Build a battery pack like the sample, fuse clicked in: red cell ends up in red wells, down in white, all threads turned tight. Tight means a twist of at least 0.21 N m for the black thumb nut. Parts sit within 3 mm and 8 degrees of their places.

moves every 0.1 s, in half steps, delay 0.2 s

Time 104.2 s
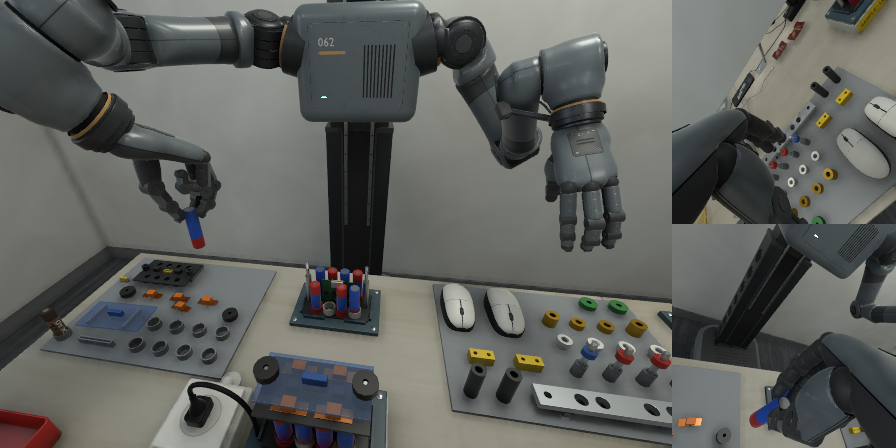C531 R449552347501600503563497578010t517533623i525560624m506560625r486543556e405499403 L586560351528596509522485596096t517513622i529394623m506393625r482393621e610559437

R621494505501476498500e560498450
R621500505501476498500
R610518503501476498500
R584556504501476498500
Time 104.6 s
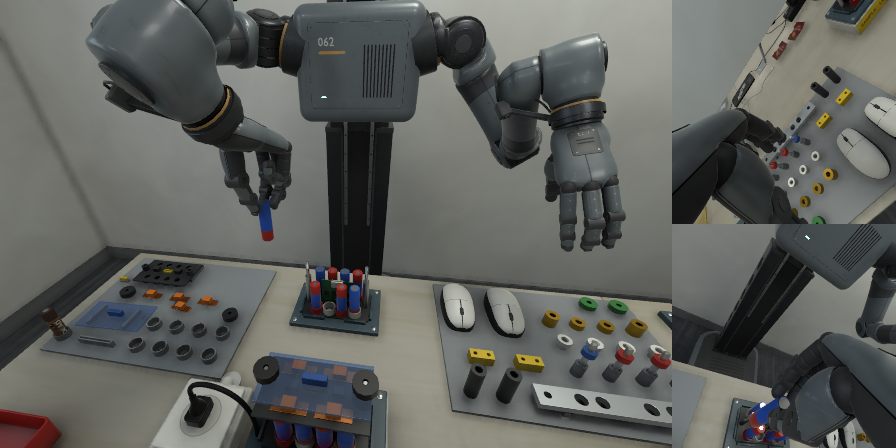C531 R476550349501600504547496588010t517533623i525560624m506560625r486543556e418500393 L586560351528596509522485596096t517513622i529394623m506393625r482393621e610560437

R552588503501476498500e552538480
R521608501499478497500e541542487
R504610500499478497500
R500598500500480500500
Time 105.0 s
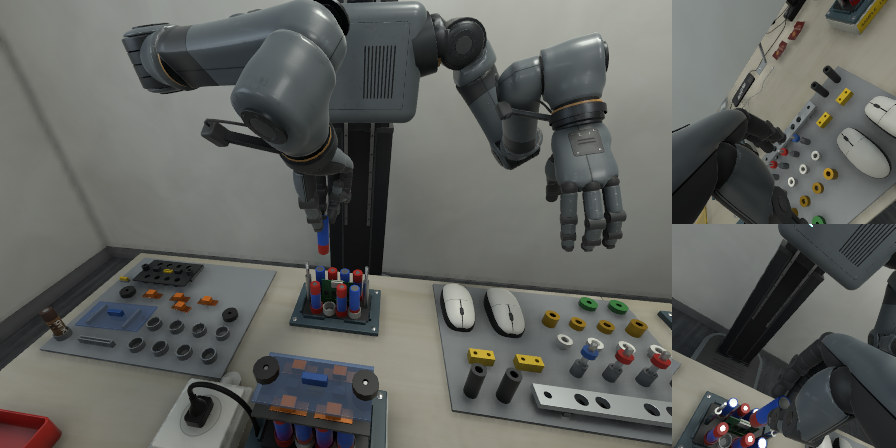C531 R492564350501600505530495595010t517533623i525560624m506560625r486543556e431508387 L586560351528596509522485596096t517513622i529394623m506393625r482393621e610559437

R500580500500484500500
R500562500500490500500
R498540499498494499500
R497518501
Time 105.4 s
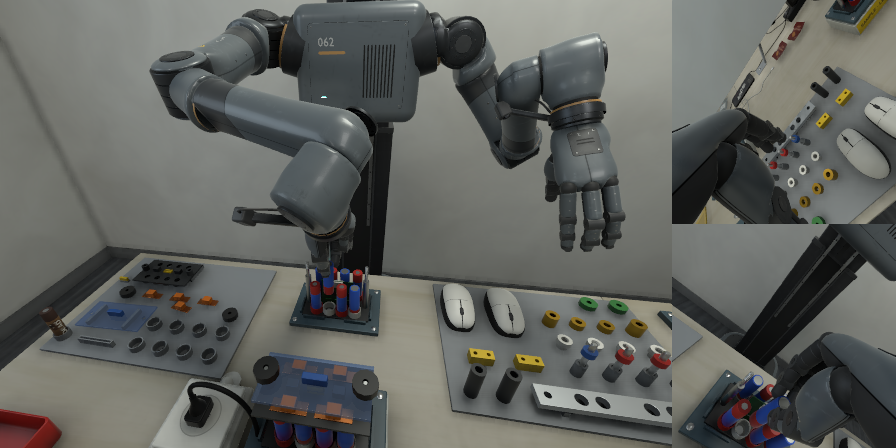C531 R493585350501600506517494598010t517533623i525560624m506560625r486543556e438517387 L586560351528596509522485596096t517513622i529394623m506393625r482393621e610559438

hold
hold
R500500500
R500502500499504502500
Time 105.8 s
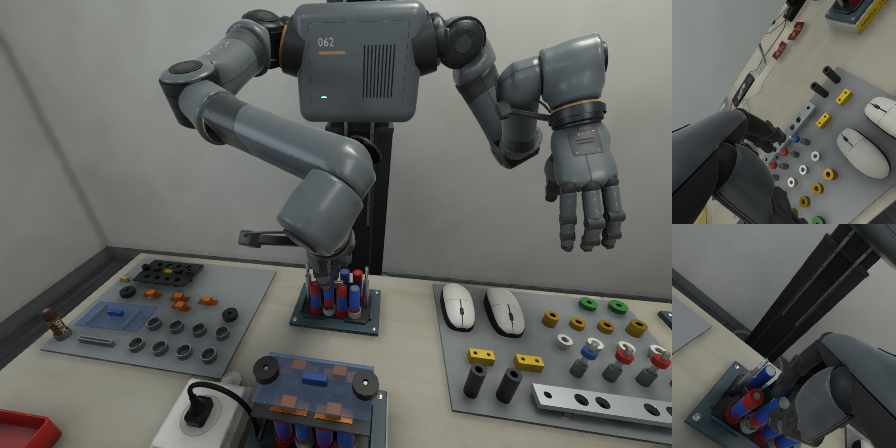C531 R492588350501600505515495599010t517533623i525560624m506560625r486543556e438518387 L586560351528596509522485596096t517513622i529394623m506393625r482393621e610559438

R499504502499510502500
R498506503497512501500
R499510502498508499500
R500510500
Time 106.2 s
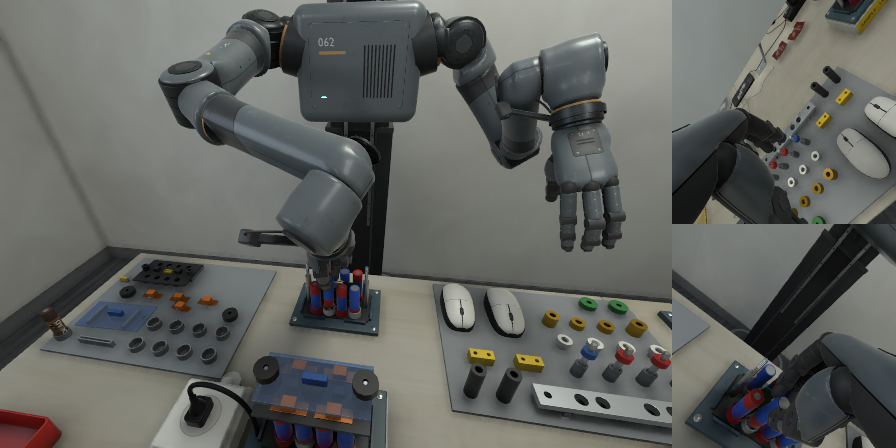C531 R492589350501600505520495598010t517533623i525560624m506560625r486543556e436519388 L586560351527596509522485596096t517513622i529394623m506393625r482393621e610559438

R500510500e504498498
R500510500
R500510500
R502512501
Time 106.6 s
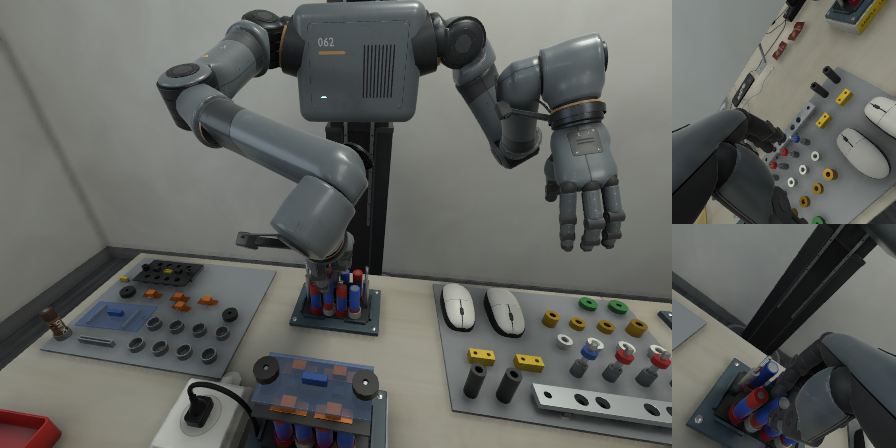C531 R492592350501600504522496598010t517533623i525560624m506560625r486543556e437519388 L586560351527596509522485596096t517513622i529394623m506393625r482393621e610559438

R500508500
hold
hold
Rt500509498i500495499m500495498
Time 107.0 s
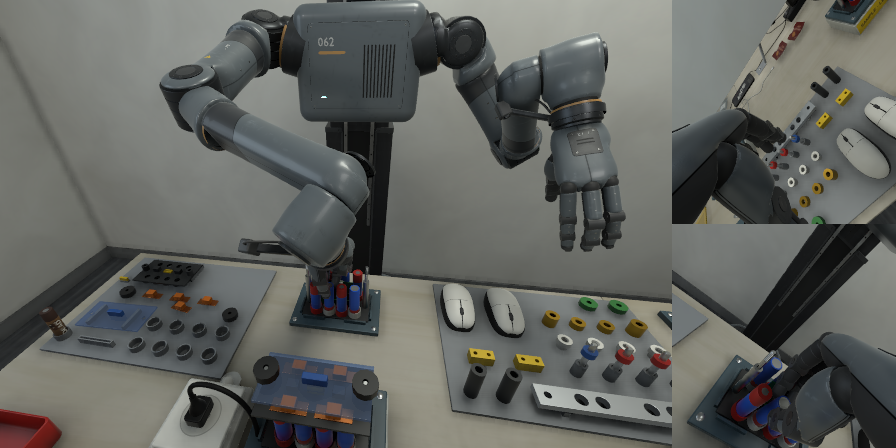C531 R492593350501600504522496598010t517533623i525560624m506560625r486543556e437520388 L586560351528596509522485596096t517513622i529394623m506393625r482393621e610559438

Rt500503499i500498499m500498499
Rt500499500i500501500m500501500
Rt500499500i500502500
Rt500499500i500502500m500502500
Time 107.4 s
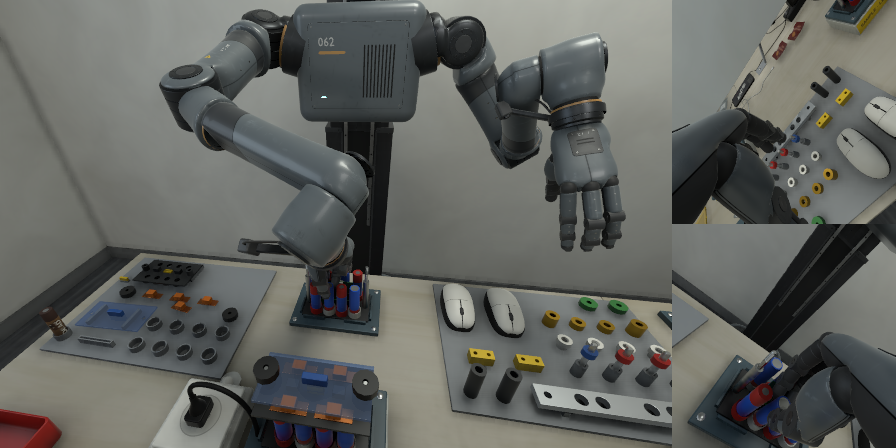C531 R492593350501600504522496598013t516532624i525561625m506561625r486543556e437520388 L586560351528596509522485596096t517513622i529394623m506393625r482393621e610559438

Rt500498500i500503500m500503500
hold
hold
Rm500502500
Rm500502500
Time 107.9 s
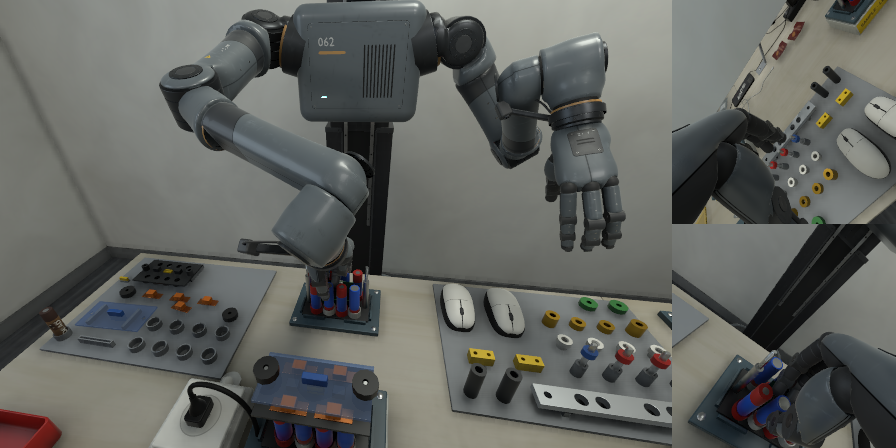C531 R492593350501600504522496598017t516530624i525564625m506562625r486543556e437520388 L586560351528596509522485596096t517513622i529394623m506393625r482393621e610559438

R502498501
R502484501m500502501
R500470500m500502501
R498476499r500499503
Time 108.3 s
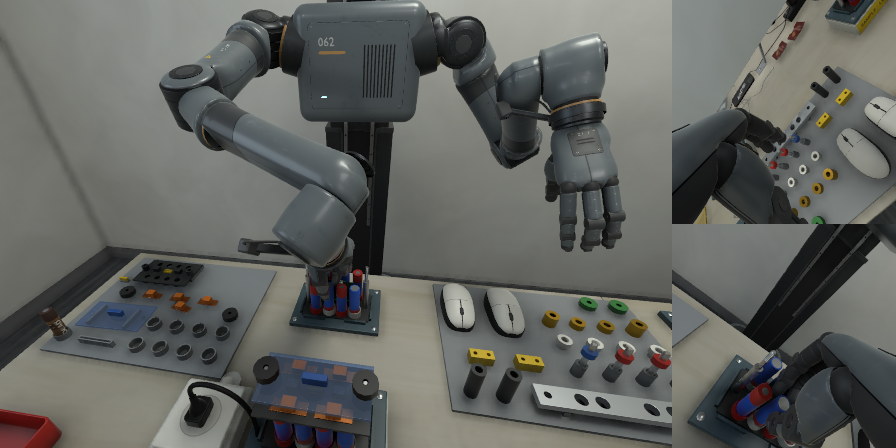C531 R492592350501600504522496598018t516530624i525564625m506564625r486543556e437519388 L586560351528596509522485596096t517513622i529394623m506393625r482393621e610559438

Rr500497506
Rm500499500r500498507
R502500501r500498507
R499496502500504500500t500502500i500498500m500497499r500500505
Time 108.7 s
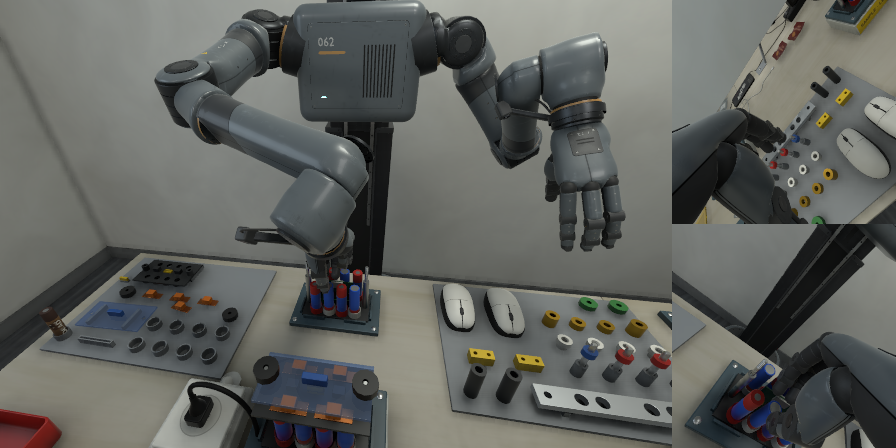C531 R492589350501600504522496598018t516530624i525564625m506565625r487541561e436518388 L586560351528596509522485596096t517513622i529394623m506393625r482393621e610559438

R496472502500520500500t501504499r500500503
R485452502500540500500t500502500
R449456511500560500500t500503499i500498499m500498499e406478536
R414472523500574500500t500500501i500499500m500499500e375478565
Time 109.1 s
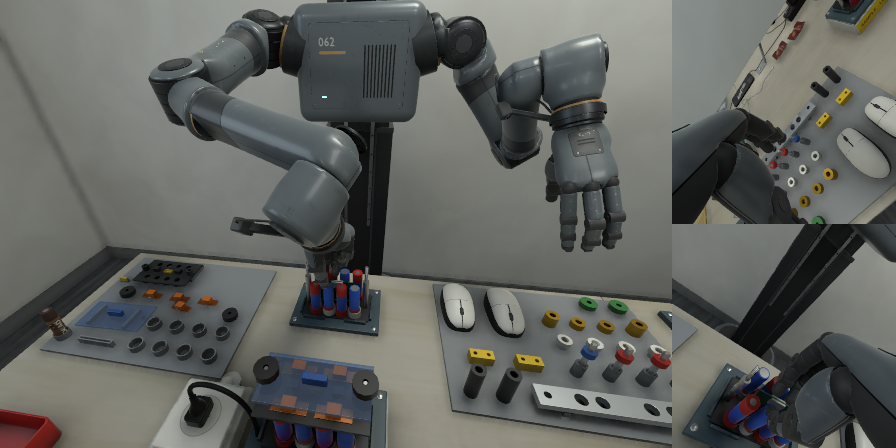C531 R491584350501600504537496593014t517532623i525562625m506562624r487541566e430516389 L586560351527596509522485596096t517513622i529394623m506393625r482393621e610559438

R392494528500582500500e369482589
R384512530500584500500e378480609
R384520530500586500500e396476617
R386522530500586500500e415464617
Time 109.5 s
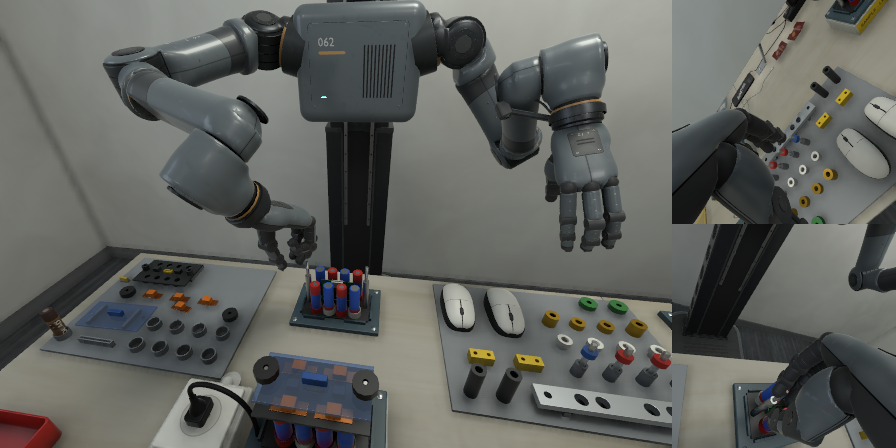C531 R469582355502600502583497556013t517532624i525561625m506561624r487541566e402511408 L586560351527596509522485596096t517513622i529394623m506393625r482393621e610559438

R386522530500586500500
R385522529500586500500
R383520528499586502500
R385522529501586503500
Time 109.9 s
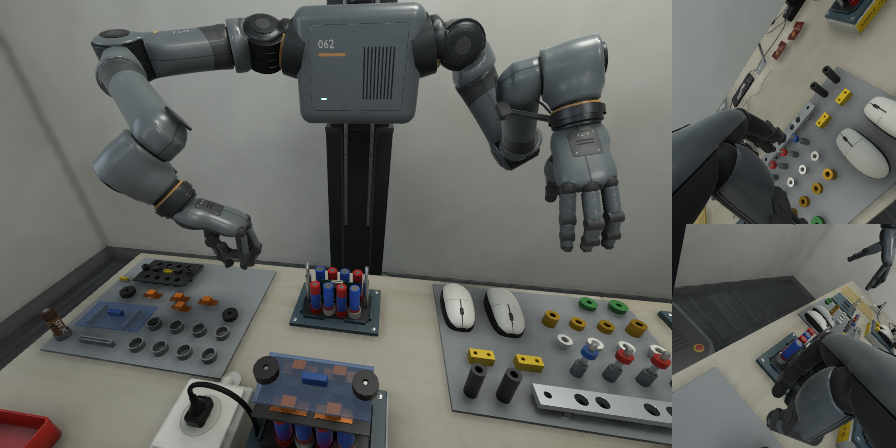C531 R444586361502600501600498493013t517532624i525561625m506561624r487541566e387503433 L586560351527596509522485596096t517513622i529394623m506393625r482393621e610560437

R386522530502586501500
R389520529500584500500
R401520524499574502500
R413518520499564502500
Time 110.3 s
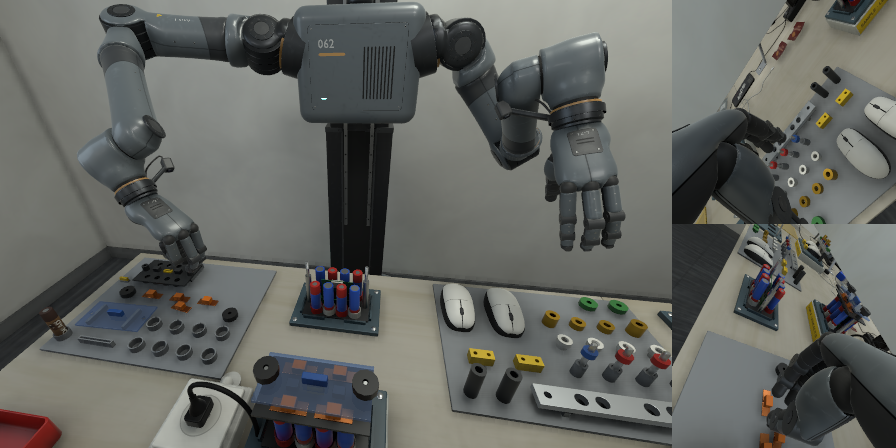C531 R419591368502600501575499434013t517532624i525561625m506561624r487541566e384491452 L586560351527596509522485596096t517513622i529394623m506393625r482393621e610560437

R421514518501558503500
R441510513500544500500
R457508509500532500500
R460508508499530502500
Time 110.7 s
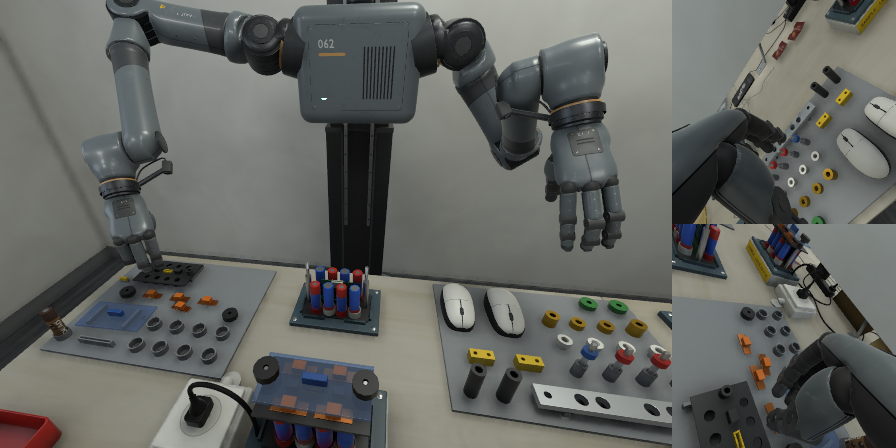C531 R403594371501600501540500409013t517532624i525561625m506561624r487541566e385486458 L586560351528596509522485596096t517513622i529394623m506393625r482393621e610560437

R463508508499528502500
R466508510500528500500
R462508510500530500500
R456510511498536499500
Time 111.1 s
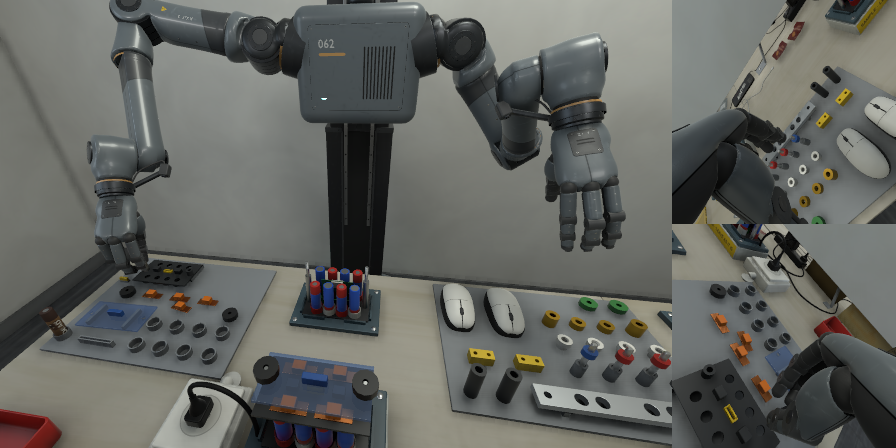C531 R394596373501600502520501402013t517532624i525561625m506561624r487541566e385487461 L586560351528596509522485596096t517513622i529394623m506393625r482393621e610560437

R449512511498540499500
R447518515500540500500
R459522510500532500500
R475522506500522500500
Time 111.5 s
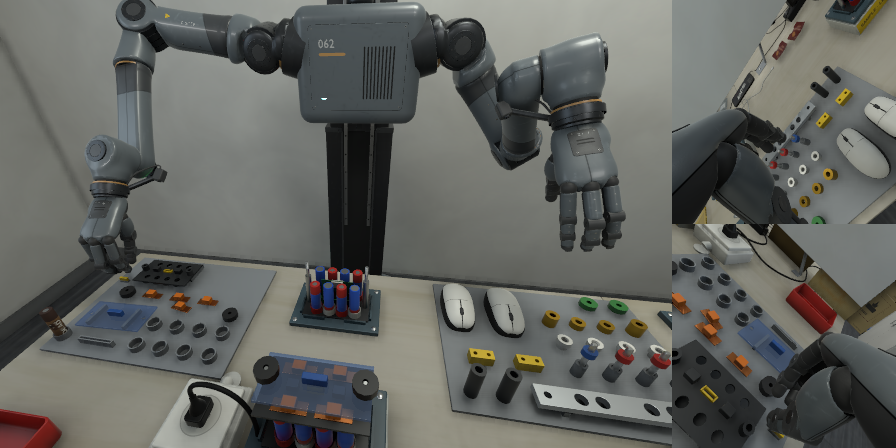C531 R384599376501600502492502400013t517532624i525561625m506561624r487541566e384490466 L586560351528596509522485596096t517513622i529394623m506393625r482393621e610560437

R489512503
hold
hold
hold
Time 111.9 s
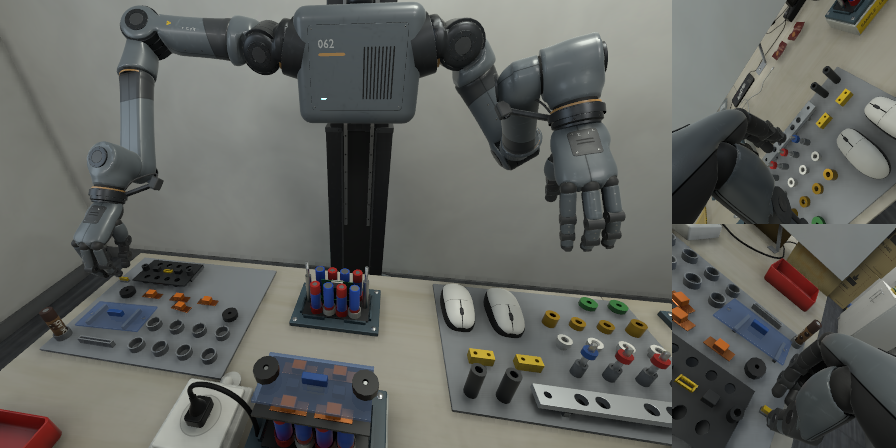C531 R380602377501600502483502402013t517532624i525561625m506561624r487541566e384494467 L586560351528596509522485596096t517513622i529394623m506393625r482393621e610560437

hold
R501514498500502500500
R501528498
R500530500498500499500
R498524499
hold
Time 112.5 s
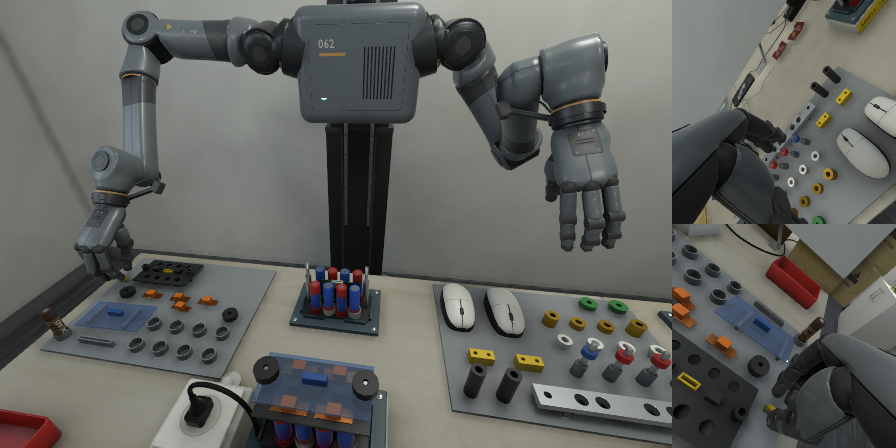C531 R381606377501600501482501402013t517532624i525561625m506561624r487541566e384499468 L586560351528596509522485596096t517513622i529394623m506393625r482393621e610560437

R500502500
hold
hold
Rt500505499i500497500m500498500
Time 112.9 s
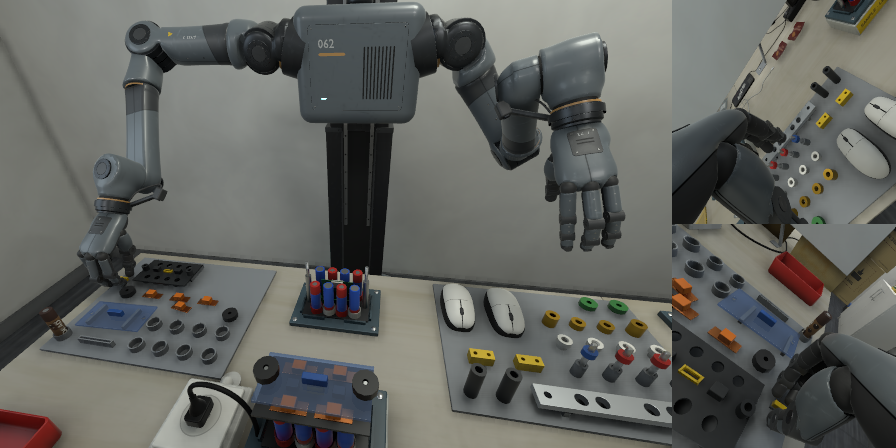C531 R381608377501600501482501402013t517532624i525561625m506561624r487541566e384501468 L586560351528596509522485596096t517513622i529394623m506393625r482393621e610560437

Rt500507499i500495500m500496500
Rm500496500
Rt500504500i499495500m500495500
R500500500t500499500i500498500m500495500
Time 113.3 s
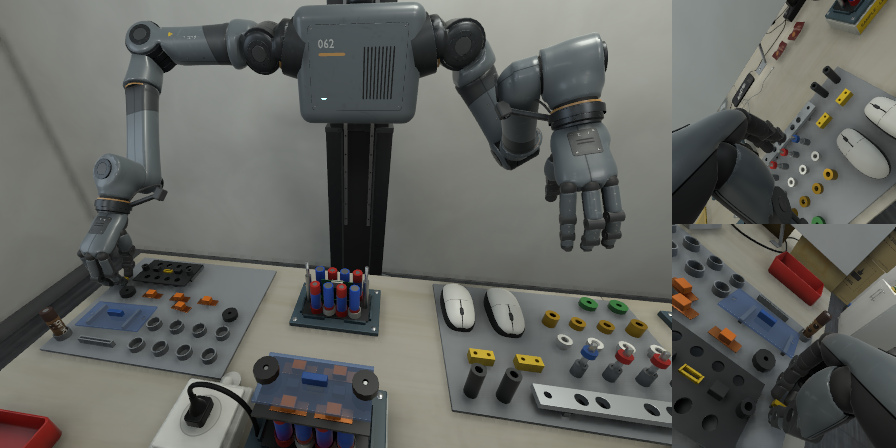C531 R381608377501600501482501402004t517538623i524558625m506558624r487541566e384501468 L586560351528596509522485596096t517513622i529394623m506393625r482393621e610560437

Rt500502499i500498499m500499499
Rt501507497i500497498m500499498r500500498
Rt501512496i500496498m500498498r500500497
Rt501510497
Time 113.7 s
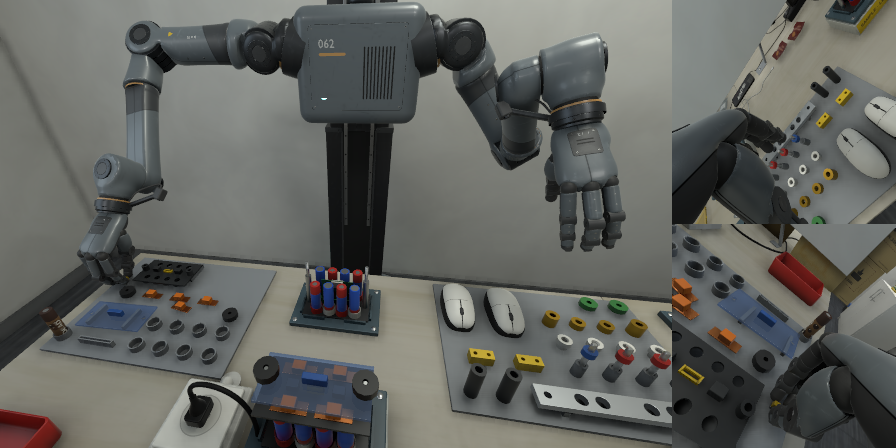C531 R381608377501600501482501402003t517537623i524556625m506557624r487541566e384501468 L586560351528596509522485596096t517513622i529394623m506393625r482393621e610560437

Ri500495498r500500497
Rm500496498r500500497
hold
Rr500500497
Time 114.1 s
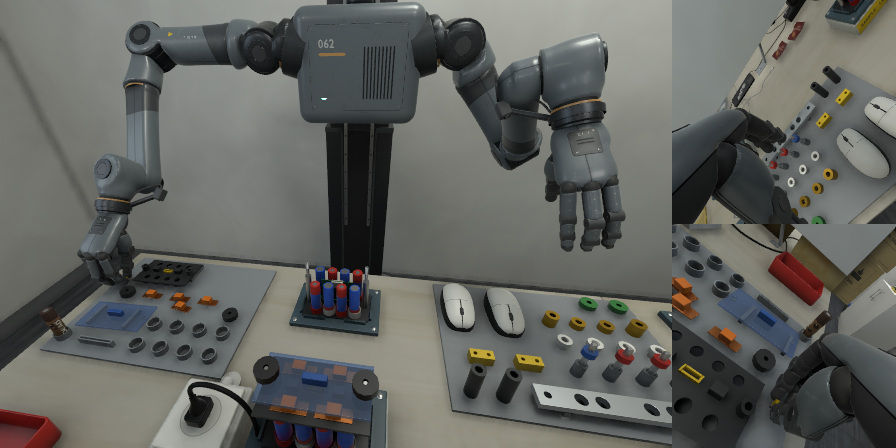C531 R381608377501600501482501402001t517539623i524556624m506557624r487541562e384501468 L586560351528596509522485596096t517513622i529394623m506393625r482393621e610560437

R502496501
R507480500
R520464502r500501498
R548460506500502500500
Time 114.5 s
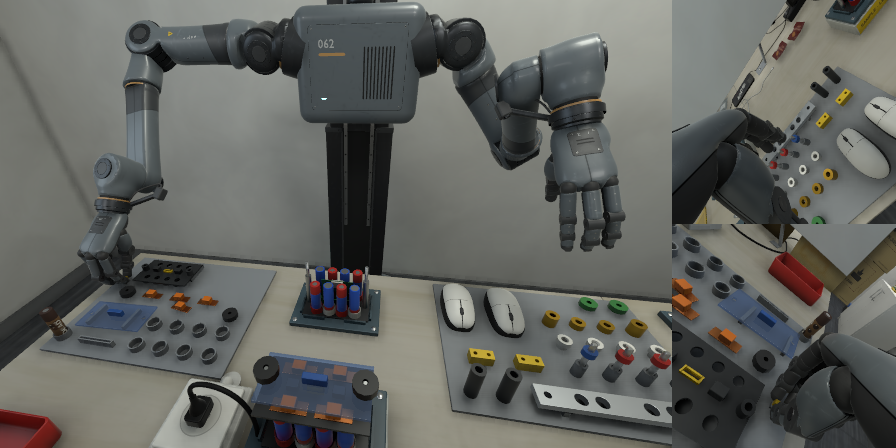C531 R381606377501600501482501402001t517539623i524556624m506557624r487541559e384499468 L586560351528596509522485596096t517513622i529394623m506393625r482393621e610560437

R576468509
R585480509500502500500r500501499
R578490510500502500500
R557506506500502500500
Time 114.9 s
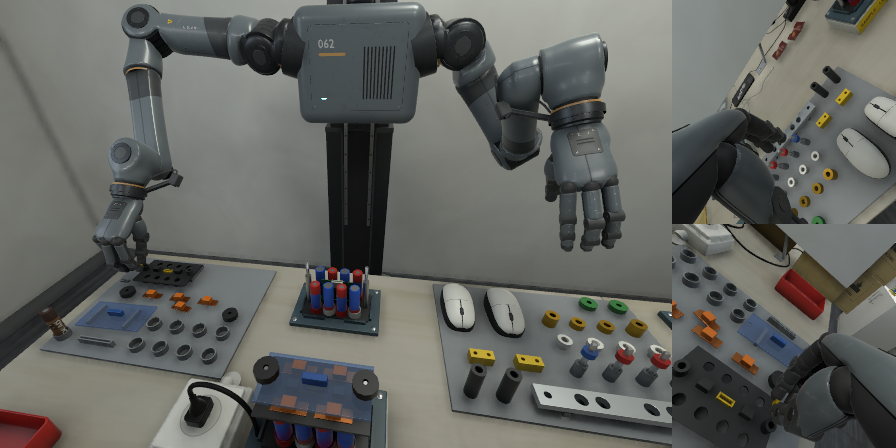C531 R395599379501600501481501402001t517539623i524556624m506557624r487542557e384492468 L586560351528596509522485596096t517513622i529394623m506393625r482393621e610560437

R536518503
R518516501
hold
hold
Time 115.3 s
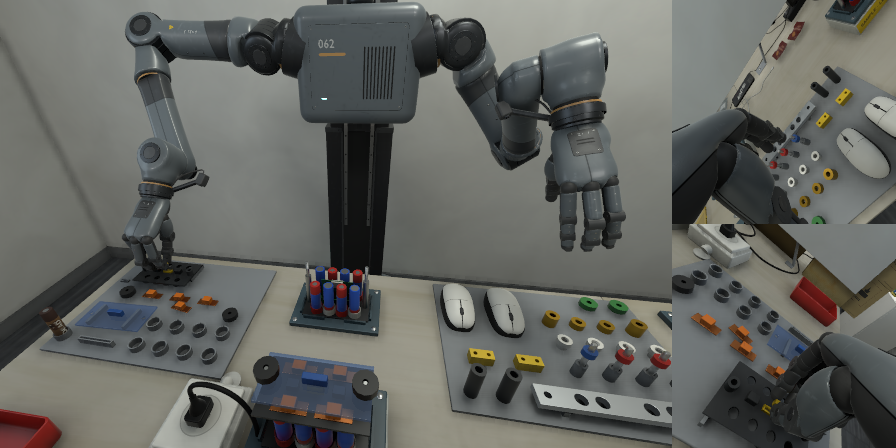C531 R404601380501600501480501402001t517539623i524556624m506557624r486542557e384498470 L586560351528596509522485596096t517513622i529394623m506393625r482393621e610560437

hold
R500502500
R500506500501498498500
R500510500501496498500
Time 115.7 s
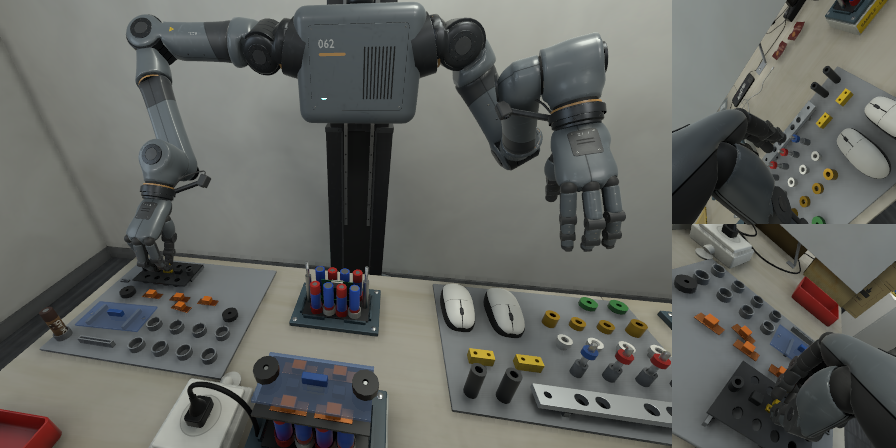C531 R404601380501600501480501402001t517539623i524556624m506557624r486542557e384498470 L586560351528596509522485596096t517513622i529394623m506393625r482393621e610560437

R500510500
R497510501
R497510501
R499510502
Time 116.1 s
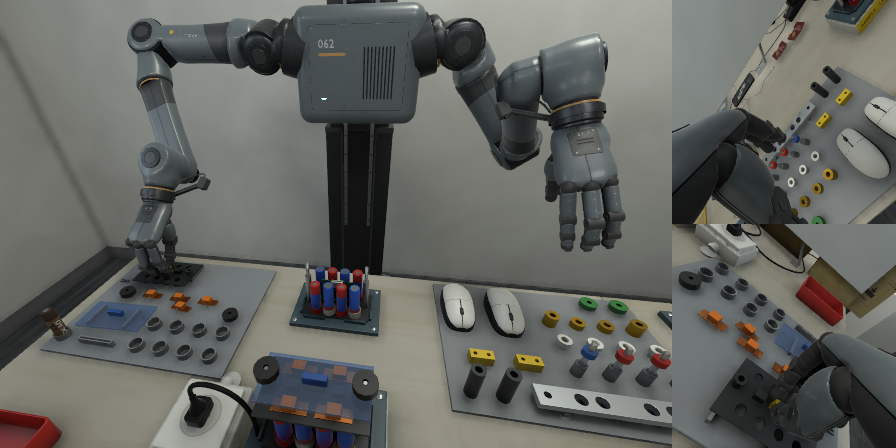C531 R404603380502600501482501402001t516539623i524556624m506557624r486542557e384500470 L586560351528596509522485596096t517513622i529394623m506393625r482393621e610560437

R500506500
R500500500
hold
hold
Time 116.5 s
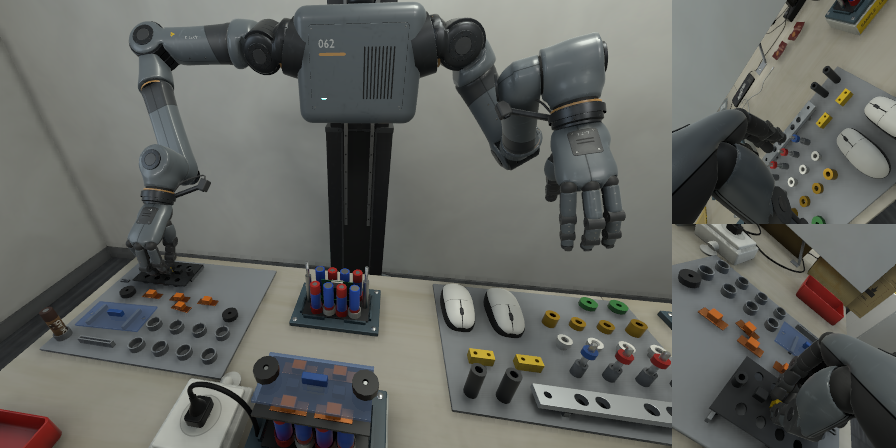C531 R404604380502600501482501402001t516539623i524556624m506557623r486542557e384501470 L586560351527596509522485596096t517513622i529394623m506393625r482393621e610560437

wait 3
Rt501505499i500497500m500498500
Rt500501500i500499500m500499500
Rt500499500i500501500m500501500
Rt500499500i500502500m500502500
Rt500499500
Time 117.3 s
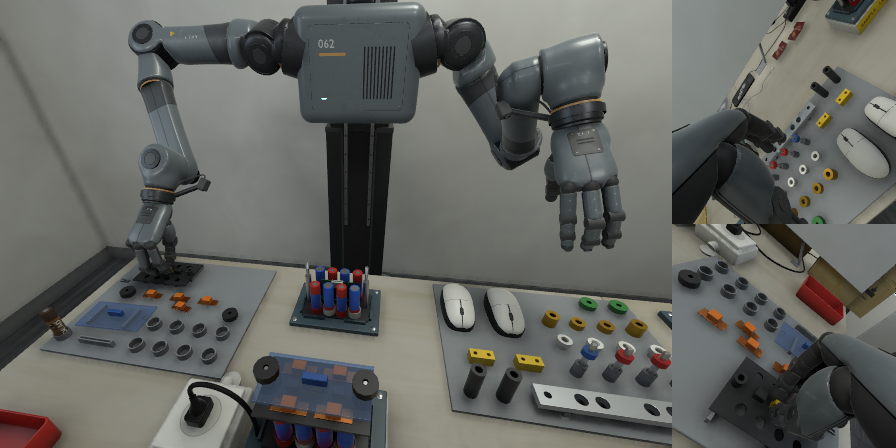C531 R404604380502600501482501402003t516538623i524557625m506557624r486542557e384501470 L586560351527596509522485596096t517513622i529394623m506393625r482393621e610560437

Ri500501500m500501500
R500500500
Rm500499499
hold
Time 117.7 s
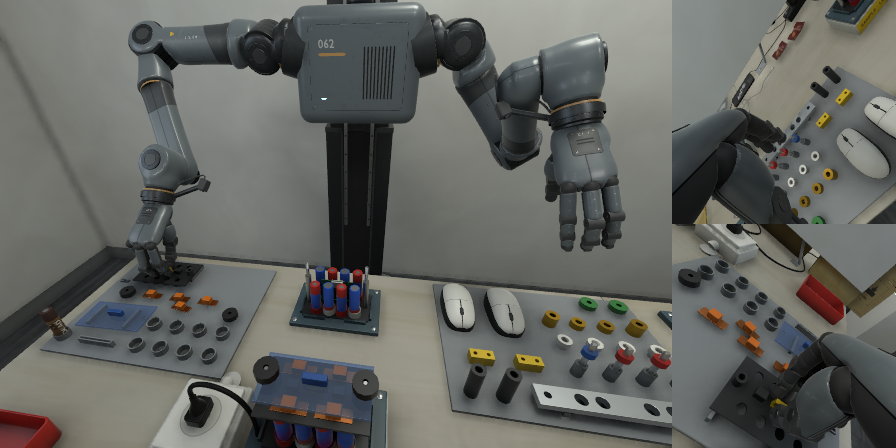C531 R404604380502600501482502402005t516537623i525559625m506559624r486542557e384501470 L586560351528596509522485596096t517513622i529394623m506393625r482393621e610560437

R500498500
R500494500t500499499
R500490500
R500490500
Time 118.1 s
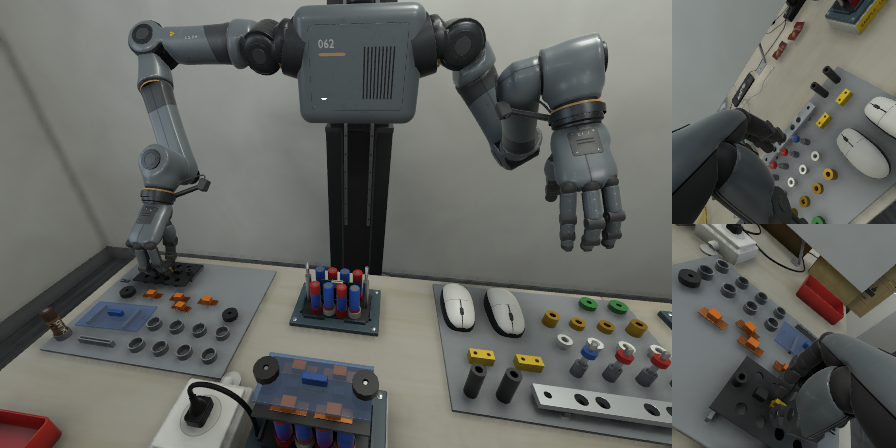C531 R404604380502600501482502402005t516537623i525559625m506558623r486542557e384500470 L586560351528596509522485596096t517513622i529394623m506393625r482393621e610560437

Rt500498501m500501501r500499504
Ri500501500r500498506
Rm500502501r500498507
Rt501499500r500499505
